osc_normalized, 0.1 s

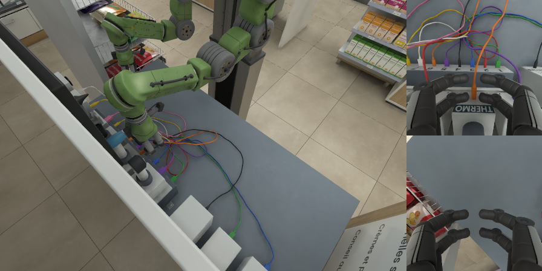R 350 -242 71, 0 0 -100, 50 86 0, 15, tips 19 -16 130, 18 16 130, -18 16 131, -18 -16 131. L 531 201 192, 1 0 -100, -9 100 0, 17, tips 19 16 131, 18 -16 130, -18 -16 130, -18 16 130. Base. Camera 633 580 821, -35 -38 -85, -74 67 1

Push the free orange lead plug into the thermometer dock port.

[0.000, 0.000, 0.000, 0.000, 0.000, 0.000, 0.76, 0.000, 0.000, 0.000, 0.000, 0.000, 0.000, 0.000, 0.000, 0.000, 0.000, 0.000, 0.000, -0.102, -0.008, 0.021, 0.000, 0.000, 0.000, 0.39, 0.000, 0.037, 0.000, 0.000, -0.034, 0.000, 0.000, -0.034, 0.000, 0.000, 0.034, 0.000, 0.000, 0.000, 0.000]
